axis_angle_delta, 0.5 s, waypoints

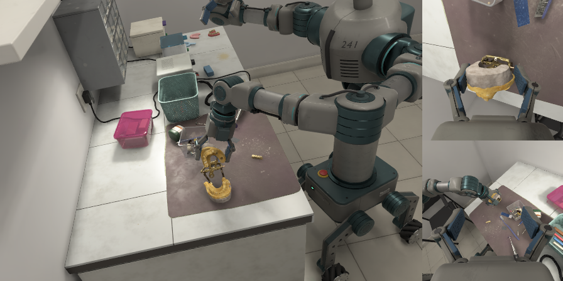R 450 -149 387, 66 60 -45, 54 -79 -28, 96. L 612 51 81, 34 -8 -94, -89 29 -35, 75. Base. Camera 845 772 748, -25 -74 -63, -89 42 -15

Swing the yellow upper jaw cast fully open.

right position: 0.0 0.0 0.0; rotation: -0.44 -0.85 0.28 0.1
left position: -0.2 -1.1 -0.5; rotation: 0.97 -0.24 0.01 19.8; gripper: 6.0
base: 0.0 0.0 0.0
